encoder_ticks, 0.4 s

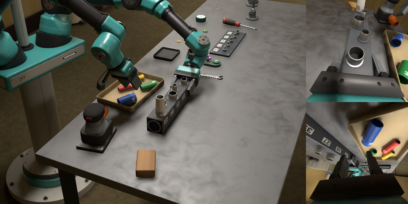R joints -13 49 86 5 31 98, 725 -63 107, 22 43 -88, -97 7 -21, 49. L joints 4 72 44 56 65 70, 836 104 39, 21 -91 -35, -97 -23 0, 60. Camera 1610 -1048 872, -52 66 -54, 79 61 -2
1898,2607,3028,2110,2401,3162,49,2097,2869,2551,2689,2787,2842,60

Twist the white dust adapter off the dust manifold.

1855,2642,2957,1691,2516,3180,49,2097,2873,2551,2684,2782,2842,50
